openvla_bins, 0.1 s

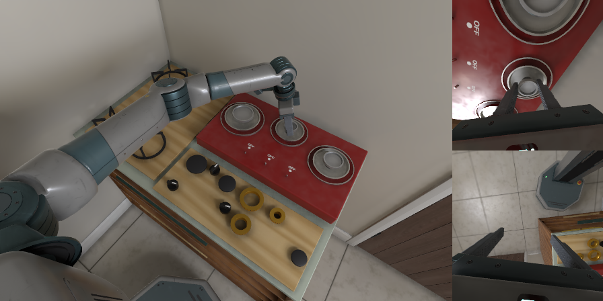R 265 430 352, -1 56 83, -64 -64 43, 128. L 242 -92 940, 29 56 78, 9 -83 56, 51. Base. Camera 827, 0 -56 -83

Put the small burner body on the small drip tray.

128 128 128 128 128 128 255 128 128 128 128 128 128 121 128 128 128
